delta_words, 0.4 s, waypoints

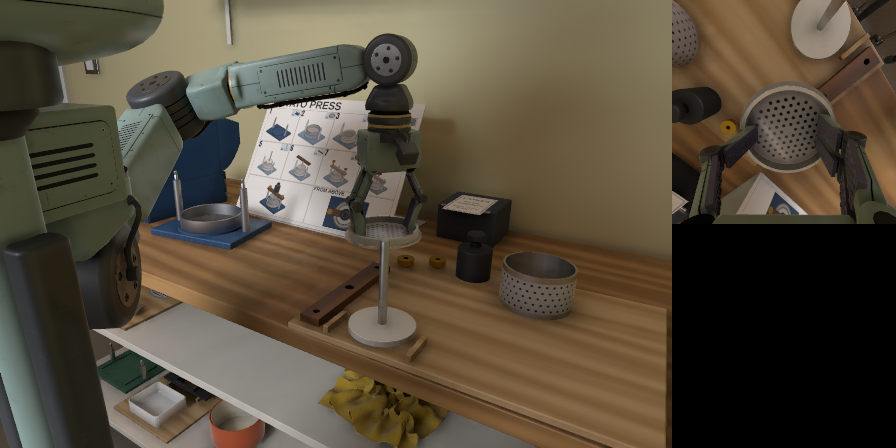R 79 249 713, 1 100 0, -97 1 -25, 81. Base. Camera 356, 0 33 94, 100 0 0

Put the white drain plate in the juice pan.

R left 113 up 36 away 89 tipaway 0 open 1 B500500500
